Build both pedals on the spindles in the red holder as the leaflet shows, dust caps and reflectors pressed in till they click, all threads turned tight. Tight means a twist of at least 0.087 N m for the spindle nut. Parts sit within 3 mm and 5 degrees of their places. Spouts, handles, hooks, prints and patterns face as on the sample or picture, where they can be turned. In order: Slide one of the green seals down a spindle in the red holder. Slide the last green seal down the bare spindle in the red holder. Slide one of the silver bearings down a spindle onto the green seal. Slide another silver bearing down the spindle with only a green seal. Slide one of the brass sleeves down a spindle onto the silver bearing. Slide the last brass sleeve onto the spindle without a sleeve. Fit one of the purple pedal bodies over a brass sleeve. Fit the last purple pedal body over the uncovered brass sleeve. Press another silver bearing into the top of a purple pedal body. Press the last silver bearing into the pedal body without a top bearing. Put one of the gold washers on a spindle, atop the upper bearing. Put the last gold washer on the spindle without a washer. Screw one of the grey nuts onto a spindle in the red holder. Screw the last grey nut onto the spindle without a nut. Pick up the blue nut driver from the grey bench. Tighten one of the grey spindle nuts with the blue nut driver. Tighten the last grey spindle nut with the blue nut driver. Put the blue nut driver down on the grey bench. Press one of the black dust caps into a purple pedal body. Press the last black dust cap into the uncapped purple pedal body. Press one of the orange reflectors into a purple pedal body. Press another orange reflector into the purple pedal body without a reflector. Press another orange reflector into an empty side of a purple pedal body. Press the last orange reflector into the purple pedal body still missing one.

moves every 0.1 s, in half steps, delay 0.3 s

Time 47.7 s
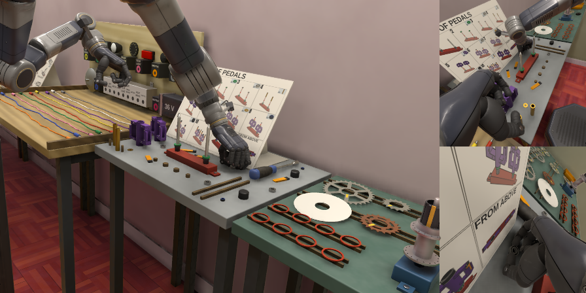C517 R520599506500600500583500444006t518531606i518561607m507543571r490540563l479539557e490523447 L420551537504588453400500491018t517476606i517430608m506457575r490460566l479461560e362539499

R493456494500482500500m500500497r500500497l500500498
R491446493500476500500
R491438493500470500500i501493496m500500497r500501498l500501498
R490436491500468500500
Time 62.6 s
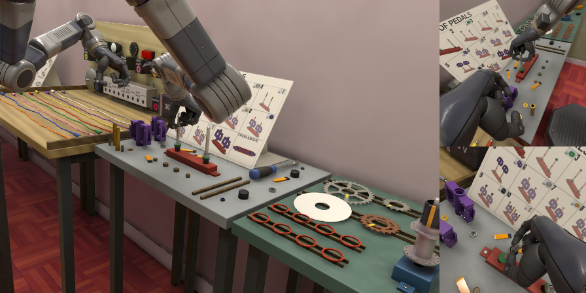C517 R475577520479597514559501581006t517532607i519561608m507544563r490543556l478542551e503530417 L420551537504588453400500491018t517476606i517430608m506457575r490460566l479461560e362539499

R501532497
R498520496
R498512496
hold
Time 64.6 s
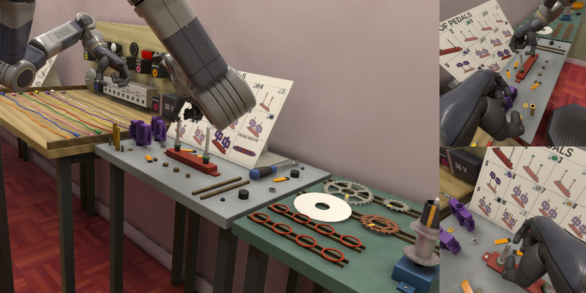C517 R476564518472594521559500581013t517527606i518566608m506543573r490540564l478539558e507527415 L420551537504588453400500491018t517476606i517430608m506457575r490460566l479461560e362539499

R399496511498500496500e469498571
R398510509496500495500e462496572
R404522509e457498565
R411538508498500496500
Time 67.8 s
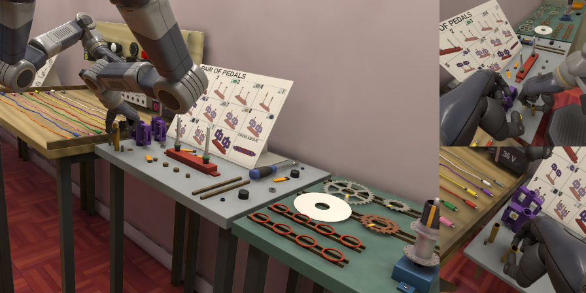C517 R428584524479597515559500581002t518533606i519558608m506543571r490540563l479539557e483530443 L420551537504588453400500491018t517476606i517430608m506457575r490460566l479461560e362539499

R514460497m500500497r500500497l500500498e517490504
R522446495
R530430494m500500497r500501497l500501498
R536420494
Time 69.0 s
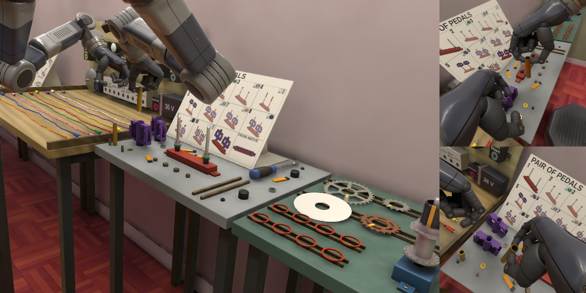C517 R449548522479596516559499580003t517534606i518558608m507545563r490542557l478541551e499523440 L420551537505588453400500491018t517476606i517430608m506457575r490460566l479461560e362539499

R584498489e533498448
R570500491e524500458
R549500493e516500470
R531498496e511500480
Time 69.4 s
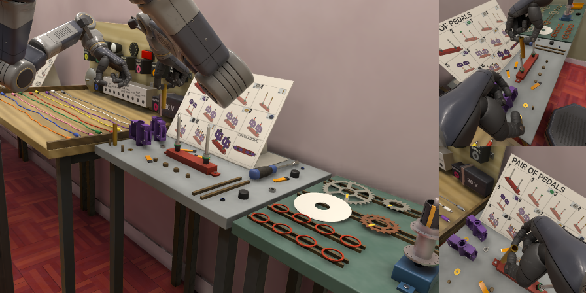C517 R468546520480597517559498581003t517534606i518558608m507545562r490542556l478541551e507522429 L420551537504588453400500491018t517476606i517430608m506457575r490460566l479461560e362539499

R514498497e505498491
Re503500497
R501498497502500499500
hold
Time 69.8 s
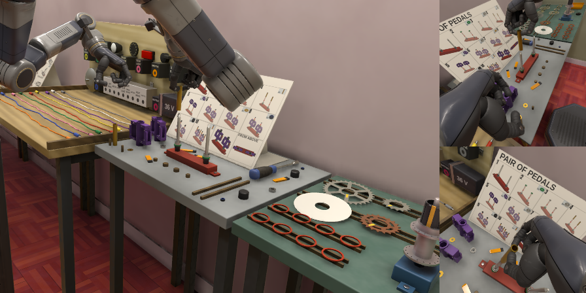C517 R476546520480597517559498581003t517534606i518558608m507545562r490542556l478541551e509522425 L420551537504588453400500491018t517476606i517430608m506457575r490460566l479461560e362539499

hold
R499502498t501509496i502490494r500501500
R499504498502500499500t502514493i503485491m500500501
R499508498504500500500t502515492
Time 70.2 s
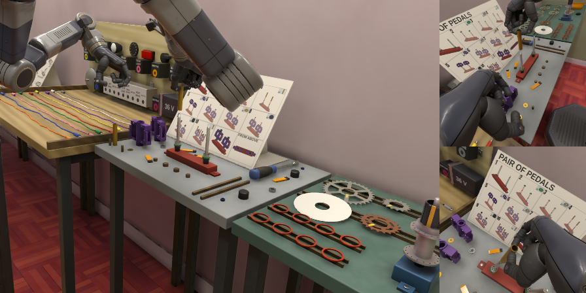C517 R476546520481597517559497581003t517534606i518558608m507545562r490542556l478541551e509522424 L420551537504588453400500491018t517476606i517430608m506457575r490460566l479461560e362538499

R499512498i504484490
R499516498i503484490
R501518497m500500499
R501516497
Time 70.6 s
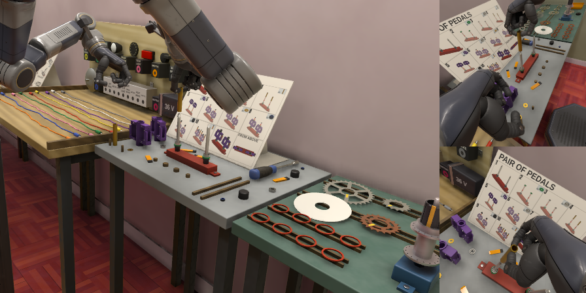C517 R476548520480596519559496581003t518534606i519558608m507545563r490543556l478541551e508524423 L420551537504588453400500491018t517476606i517430608m506457575r490460566l479461560e362538499

R499512498
R498508496
R498506496
hold
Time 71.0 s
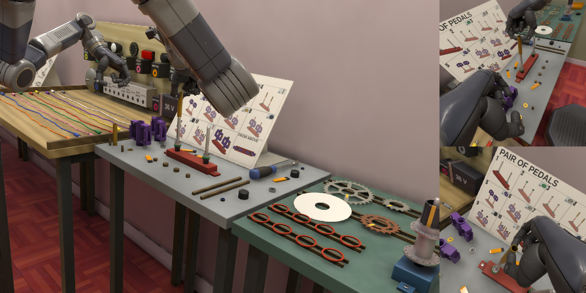C517 R476552520480596519559496580003t518533607i518557608m507545562r490543556l478541551e507525421 L420551537504588453400500491018t517476606i517430608m506457575r490460566l479461560e362538499

hold
hold
R499504498
R499512498e501500497
R501524497e500504494
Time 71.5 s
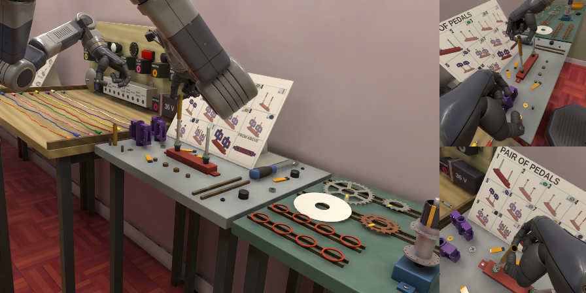C517 R476553520480596519559496580003t518533607i518557608m507545562r490543556l478541551e507526421 L420551537504588453400500491018t517476606i517430608m506457575r490460566l479461560e362538499

R501534497e494510490
R499542498e488514487
R498544496e488514486
R500542496e488512487
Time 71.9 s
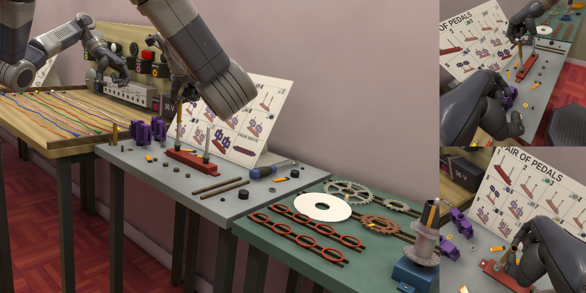C517 R476558520480596519559496581003t518533607i518557609m507545562r490543556l478541551e506527420 L420551537504588453400500491018t517476606i517430608m506457575r490460566l479461560e362539499

R501540497e489510489
R499534498e491508493
R499524498e493506494
R501514497e497504497
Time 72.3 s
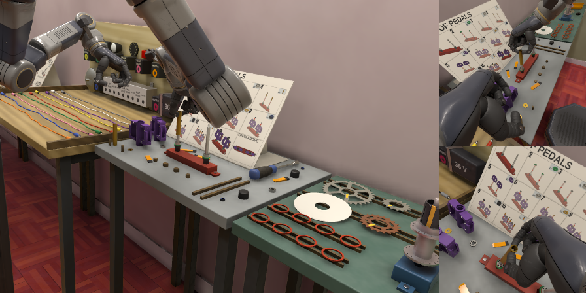C517 R476568520480596519559496581003t518533607i518557609m507545562r490543556l478541551e503530417 L420551537504588453400500491018t517476606i517430608m506457575r490460566l479461560e362539499

R499506498e499502498
R499502498
hold
hold
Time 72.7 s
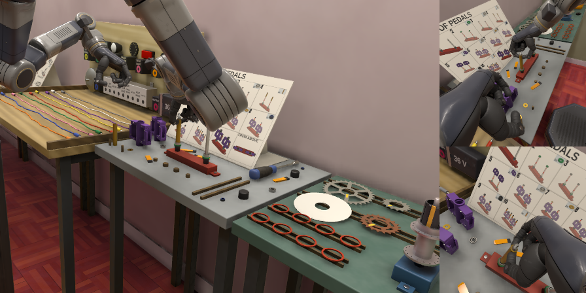C517 R476571520480596519559496580003t518533607i518557608m507545562r490543556l478541551e502531416 L420551537504588453400500491018t517476606i517430608m506457575r490460566l479461560e362539499

Rt501508496i502491495 L501502497502504499500t500498499i500502499m500500499
R499498498t500501500i500499500 L501508497506508498500t501495499i501505498m500500498r500500498l500500498e493496503
Rt500498500i500501500 L503516497510514498500t500498499i500503499m500500499r500500499l500500499e492496501
Rt500497500i499503500 L503522497514518497500t501492498i501508497m500500498r500500498l500500498e497500499
R500492496t500495501i499504499 L504528494517524495500t500500501i500501500m500500501r500500501l500500501
R503482492t500494501i499507499m500499503r500499502l500499501 L504532494522528495500t501495499i501506499m500500499r500500499l500500499
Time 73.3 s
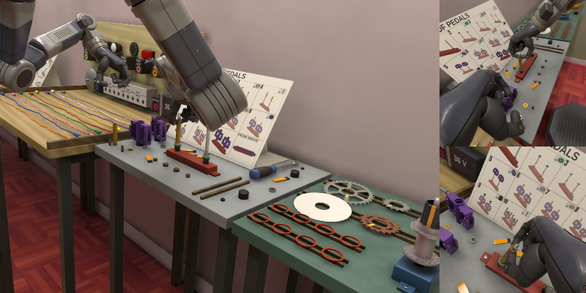C517 R476571520480596519559496580003t518533607i518558609m507545562r490543556l478541551e502530416 L420552537503590456400501495014t517473606i517433607m506457573r490460565l479461559e361538499

R511472485t500497500m500499506r500500504l501498505 L504532494522530495500t500503501i499496502m500500502r500500501l500500501
R515464474501496502500t500500499i500503500r500498506l500499504 L504532494522530495500r500500501
R524464458501492502500t500502499m500500506r500499503l500499503e523488456 L503534492521530494500
R534468441502488504500m500500506r500497504l500499504e527484435 L503534492521528494500
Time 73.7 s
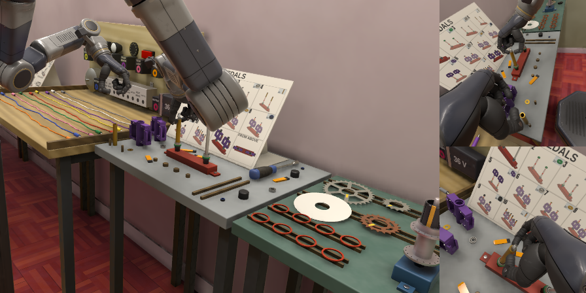C517 R476569519480596519559496581012t518527608i518564608m507545564r490542557l478541551e503530415 L421559537499595468401504515008t518470605i518438606m506457573r490460565l478461558e362539498

R543478426500484506500m500499505r500498503l501499504e527478413 L504534494522528495500
R546484416501482508500r500499503l501500504e528468400 L504532494522528495500
R548488411501480508500r500500502 L504530494519526494500
R548488411500478506500m500500501 L502524495516522496500
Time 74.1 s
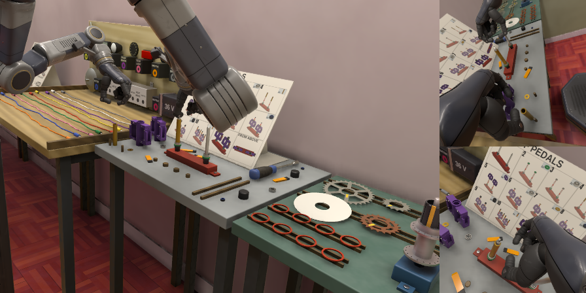C517 R483562509477595519554496584011t518528607i518565608m507544572r490540563l478539557e508527401 L422567537498599484407504537013t517472606i517433607m506457574r490460566l478461559e363540496

R548488411499480507500r500501501 L500516496512516497500
R548488411499480509500 L499512498508510499500
R549488413501480508500
R551488412500480506500
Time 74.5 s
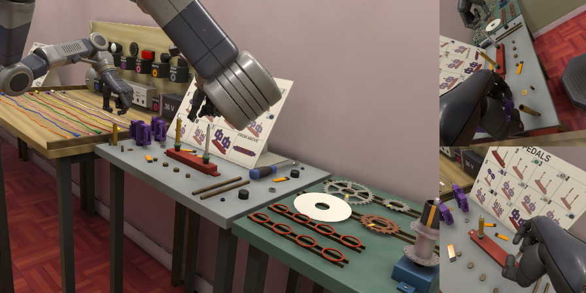C517 R493559490470594516540498591011t518529607i518565608m507543574r490540565l479539560e513515378 L423573536499600498416501554013t518473606i517433607m506457574r490460566l478461559e363541493

R551490412499480507500
R547488414499478509500
R545488415501478508500
R544486417503478507500
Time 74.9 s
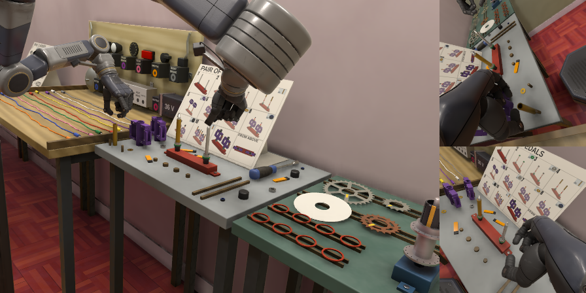C517 R504557470463592511527500596011t518529606i518565608m507543574r490540566l479539560e513498361 L423574536500600500417500556013t518473606i517433607m506457574r490460566l478461559e363541493

R540488423501480508500
R534490434500484506500e488492486
R524492453500488504500
R515496472499492503500
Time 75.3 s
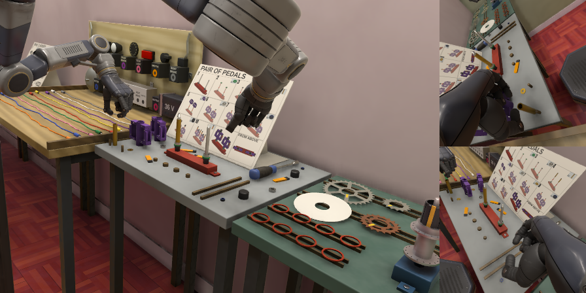C517 R514554452456590505512500599011t518529606i518565608m507543574r490540566l479539560e506497352 L423574536500600500417500556013t518473606i517433607m506457574r490460566l478461559e363541493

R505498487
hold
R497498499500500500500
hold
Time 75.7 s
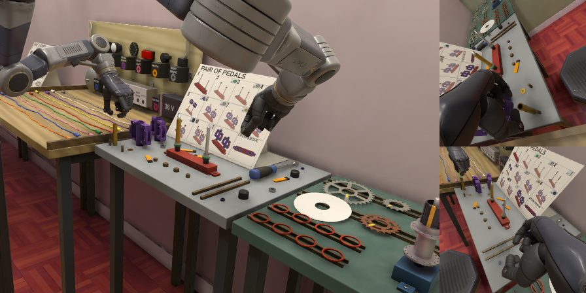C517 R519553443453588502504500600011t518529606i518565608m507543574r490540566l479539560e505496351 L423574536500600500417500556013t518473606i517433607m506457574r490460566l478461559e363541493

hold
hold
R496500502
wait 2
R497500499
hold
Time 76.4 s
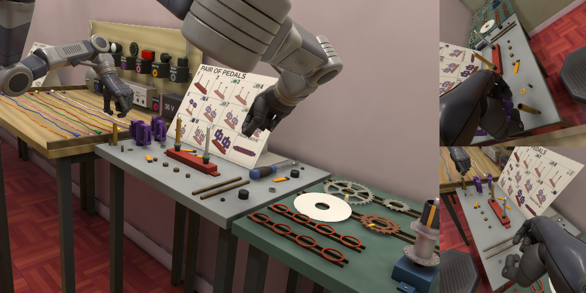C517 R519553443453588502504500600011t518529606i518565608m507543574r490540566l479539560e505496351 L423574536500600500417500556013t518473606i517433607m506457574r490460566l478461559e363541493

hold
L497508499
L497518499
L497528499
L497532499
L498532501
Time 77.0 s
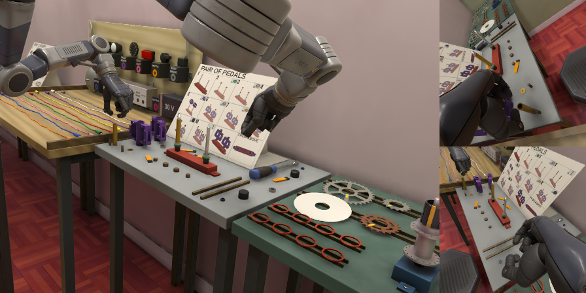C517 R518553443453588502504500600011t518529606i518565608m507543574r490540566l479539560e505496351 L423576536500600500417500556013t518473606i517433607m506457574r490460566l478461559e364541492

L498526501t500496500i500504500
L497516499
L497508499i501505500
L497504499t500498500i501505500
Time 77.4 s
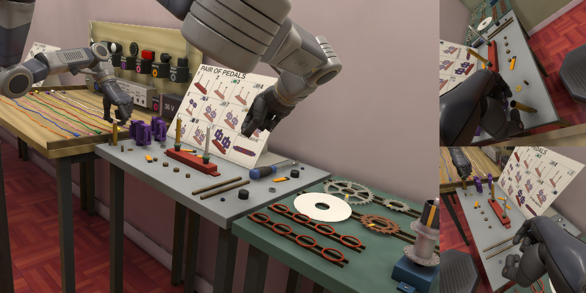C517 R518553443453588502504500600011t518529606i518565608m507543574r490540566l479539560e505496351 L423582537500600500417500556013t518473606i517433607m506457574r490460566l478461559e365541491

Lt500498500i501505500
Li500505500
Lt500498500i500505500
Lt500501500i500501500
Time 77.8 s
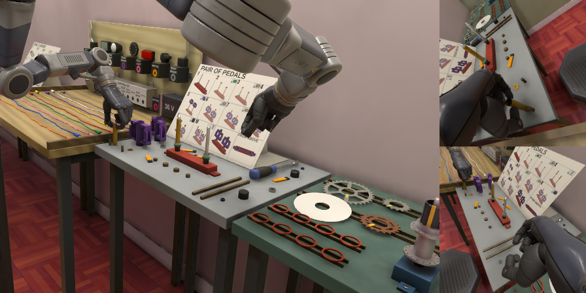C517 R518553443453588502504500600011t518529606i518565608m507543574r490540566l479539560e505496351 L423584537500600500417500556006t518468606i518439608m506457574r490460566l478461559e365542490

Lt501497499i501503498m500500498r500500499l501500499
Lt501494497i501505496m500500497r500500497l501499497
L498498501t501493496i501506496m500500497
L500494500t500492497i501508497m500500497r500500497
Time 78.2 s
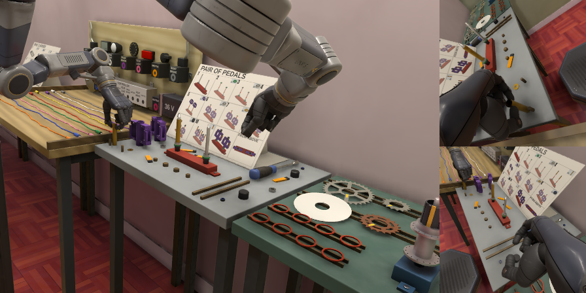C517 R518553443453588502504500600011t518529606i518565608m507543574r490540566l479539560e505496351 L423584536500600500417500556004t517468606i518442608m506457574r490460566l478461559e365542490

L501486497m500500497r500500497l500500498
L506476493500496500500m500500497l500500498
L517464489500488500500i502508495m500500497r500500497l500500498e500502496
L528452484499482498500m500500497r500500497l500499498
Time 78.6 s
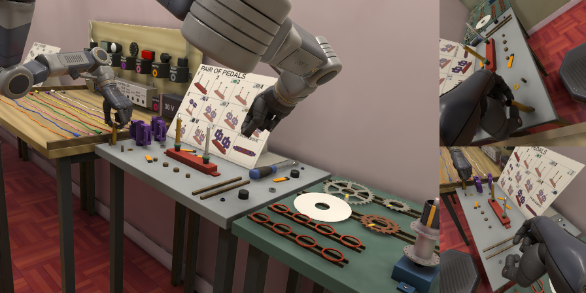C517 R518553443453588502504500600011t518529606i518565608m507543574r490540566l479539560e505496351 L423583537500600500417500556002t518467606i518442608m506457570r490460563l479460556e365542490

L538440478499474498500
L550432473500470500500m500500497r500499497l500499498
L553428472500468500500
L553428470501466497500
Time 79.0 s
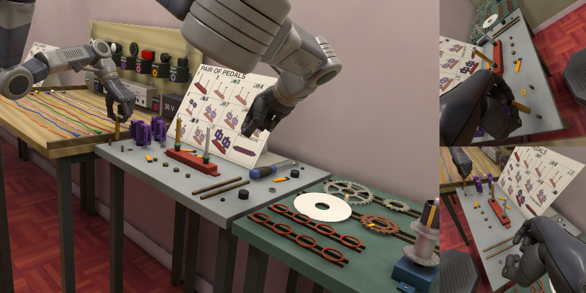C517 R518553443453588502504500600011t518529606i518565608m507543574r490540566l479539560e505496351 L428575534500600500412500547002t517467606i519442608m506457567r490460559l478460553e367543488

L553428470501466497500m500499498r499499499l500499499
L554430469499466498500
L558440468499466498500
L564454465499466498500r500498499
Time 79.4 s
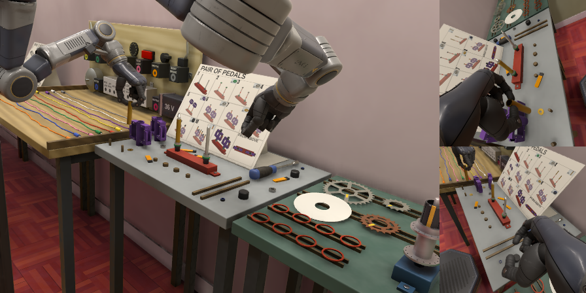C517 R519553443453588502504500600011t518529606i518565608m507543574r490540566l479539560e505496351 L440559528501600501403500524002t517467606i519442608m506457564r490459557l478459552e370543488

L571470462499466498500
L577484460499464498500e526490543
L581494456499464498500
L581498454499466498500
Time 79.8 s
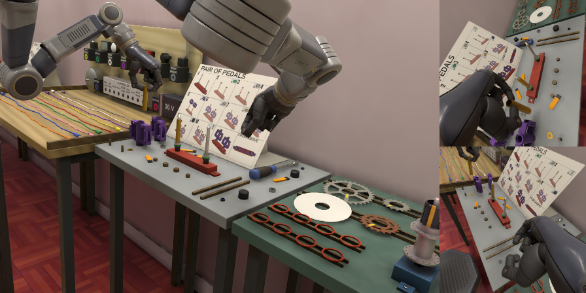C517 R518553443453588502504500600011t518529606i518565608m507543574r490540566l479539560e505496351 L454547521501600501400501499003t517467606i519442608m506456563r490457556l478458551e373542496

L581500454499466498500
L583500455499466498500
L583500455499466498500
L581498456499466498500
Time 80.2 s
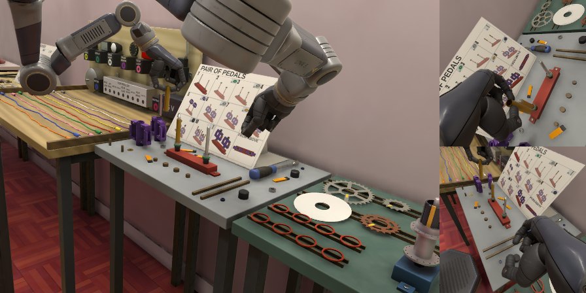C517 R519553443453588502504500600011t518529606i518565608m507543574r490540566l479539560e505496351 L472546511501600501404501473003t517467606i519442608m506456563r490457556l478458551e384538507

L571498458501470497500e590468513
L560498462501474497500e577470503
L541498474499482498500
L524498486499488498500
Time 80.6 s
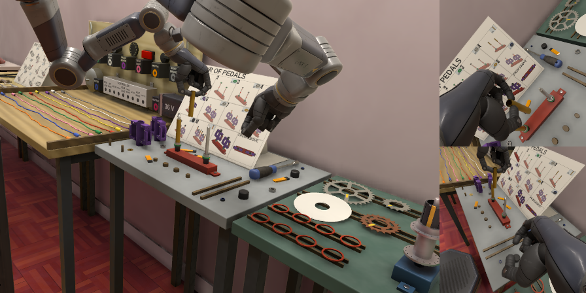C517 R519553443453588502504500600011t518529606i518565608m507543574r490540566l479539560e505496351 L490546502501600501414501450003t517467606i519442608m506456563r490457556l478458551e404532512

L510498494
R496498502
hold
hold
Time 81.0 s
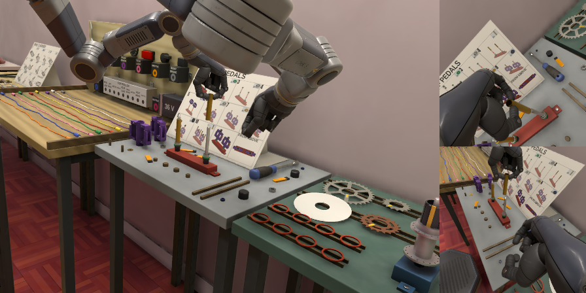C517 R519553443453588502504500600011t518529606i518565608m507543574r490540566l479539560e505496350 L499546497501600502421502439003t517467606i519442608m506456563r490457556l478458551e413529511

hold
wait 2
L496498500
hold
hold
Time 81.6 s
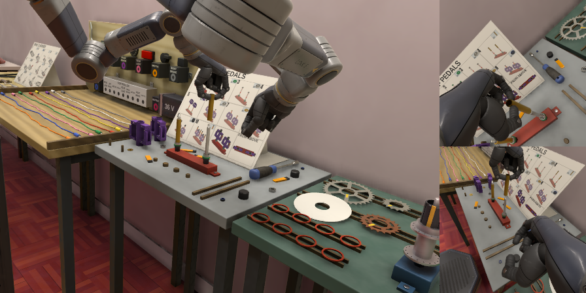C517 R519553443453588502504500600011t518529606i518565608m507543574r490540566l479539560e505496351 L499546497502600501421502439003t517467606i519442608m506456563r490457556l478458551e413529511

L496500502502500499500t502491495i501509494
L495502504t502486492i502514491
L495508504503500497500t502485492
L494512502t502484491i503515490m500499500
L496516502502500499500
L496518502
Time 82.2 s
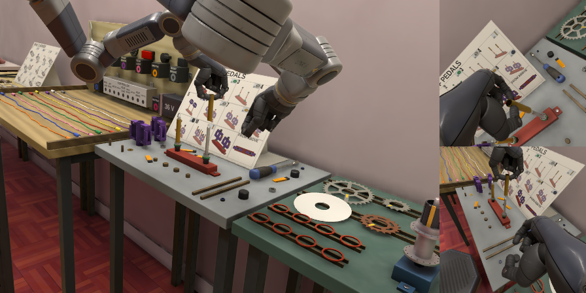C517 R519553443453588502504500600011t518529606i518565608m507543574r490540566l479539560e505496351 L499547497503600503421504439003t518466606i519442608m506456563r490457556l478458551e411529511

L498516501
L497512499
L497508499
L496506500
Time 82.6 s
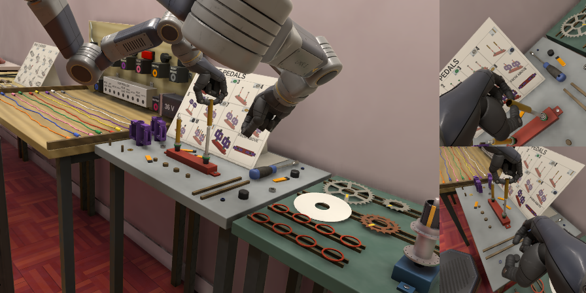C517 R519553443453588502504500600011t518529606i518565608m507543574r490540566l479539560e505496351 L499551498503600504421504439003t519466606i519442608m506455563r490457556l478458551e410531510

hold
hold
hold
L497502499
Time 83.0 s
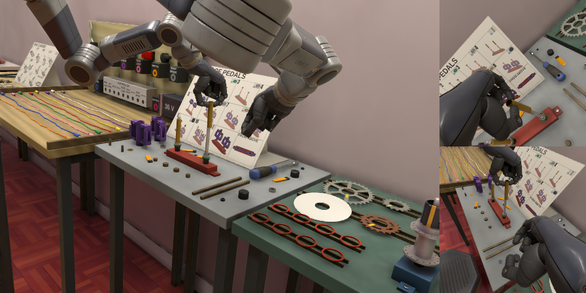C517 R518553443453588502504500600011t518529606i518565608m507543574r490540566l479539560e505496351 L499552498503600504421505439003t519466606i519442608m506455563r490457556l478458551e409531509

L497498499
L497494499
L496490500
hold
hold
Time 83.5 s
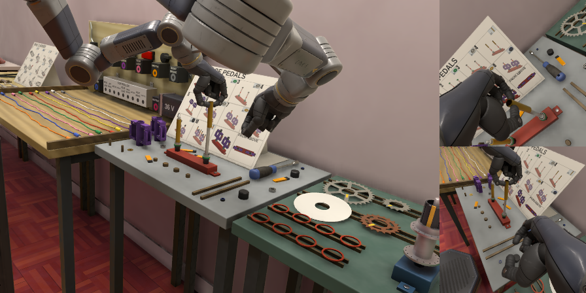C517 R519553443453588502504500600011t518529606i518565608m507543574r490540566l479539560e505496351 L499551497503600504421504439003t519466606i519442608m506455563r490457556l478458551e409531510

L498498501
L498498501
hold
hold
hold
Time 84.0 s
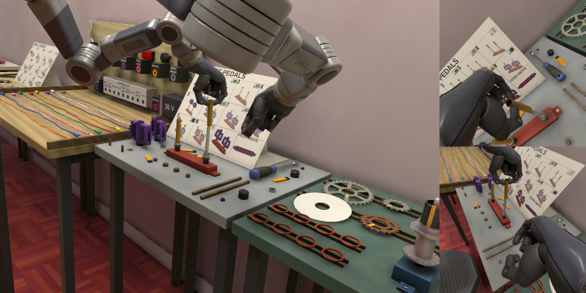C517 R519553443453588502504500600011t518529606i518565608m507543574r490540566l479539560e505496351 L499550498503600504421505439003t519466606i519442608m506455563r490457556l478458551e410531510

L497498499501500502500
L497500499502500506500
L498502501502500506500
L498506501
L498506501
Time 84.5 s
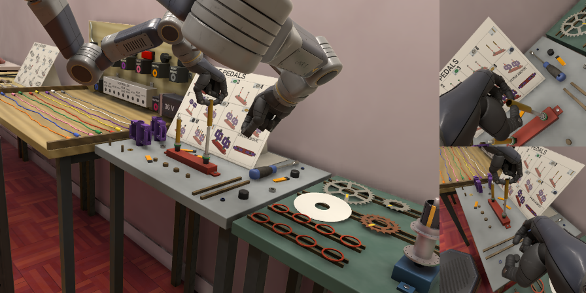C517 R519553443453588502504500600011t518529606i518565608m507543574r490540566l479539560e505496351 L499550497501600504421503439003t519466606i519442608m506455563r490457556l478458551e411530510

L496506500
L496504500
Lt500484491i503516490
hold
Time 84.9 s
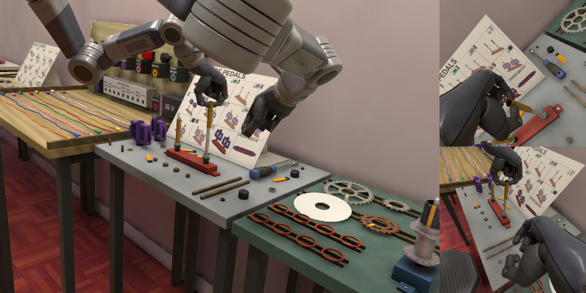C517 R519553443453588502504500600011t518529606i518565608m507543574r490540566l479539560e505496351 L499552498499600505421503439003t519466606i519442608m506455563r490457556l478458551e411530510

hold
L497504499
L497512499
L496524500
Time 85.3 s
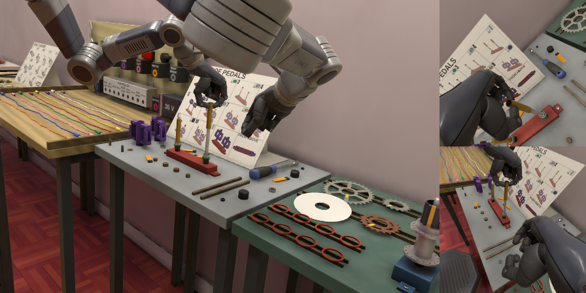C517 R519553443453588502504500600011t518529606i518565608m507543574r490540566l479539560e505496351 L499552498500600505421503439003t518466606i519442608m506455563r490457556l478458551e411531510

L496536502e488506498
L498542501
L497544499
L496544500
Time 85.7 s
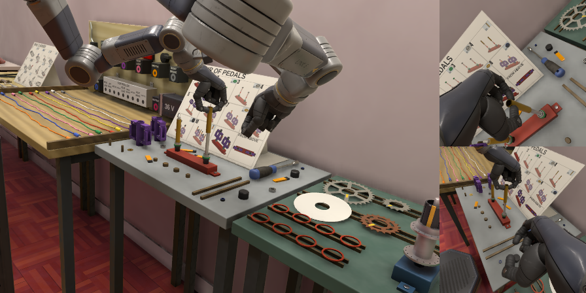C517 R519553443453588502504500600011t518529606i518565608m507543574r490540566l479539560e505496351 L499558498500600505421503439003t518466606i519442608m506455563r490457556l478458551e409532509

L496542500
L497536499
L498526501
L498514501
